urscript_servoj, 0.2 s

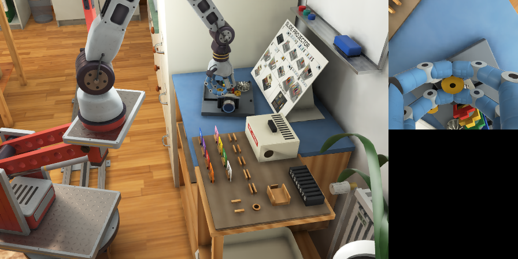R joints -26 24 121 0 34 -131, 691 200 121, 0 0 -100, -92 39 0, 0, tips 19 -6 131, 18 5 131, -18 6 131, -18 -6 131. Torso joints 412. Base. Camera 821 -1081 924, -14 78 -61, 99 17 -1
servoj([-0.4528, 0.4245, 2.1205, 0.0019, 0.5945, -2.2921])
rq_move(255)
set_thumb([0.019, -0.006, 0.131])
set_index([0.018, 0.005, 0.131])
set_middle([-0.018, 0.006, 0.131])
set_ring([-0.018, -0.006, 0.131])
set_torso([0.412])
set_base([0.000, 0.000, 0.0000])

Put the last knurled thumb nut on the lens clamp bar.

servoj([-0.5231, 0.4522, 2.0824, 0.0007, 0.6052, -2.5477])
set_thumb([0.019, -0.001, 0.127])
set_index([0.018, -0.004, 0.126])
set_middle([-0.018, -0.004, 0.125])
set_ring([-0.018, 0.004, 0.125])
set_base([0.000, 0.000, -0.0003])
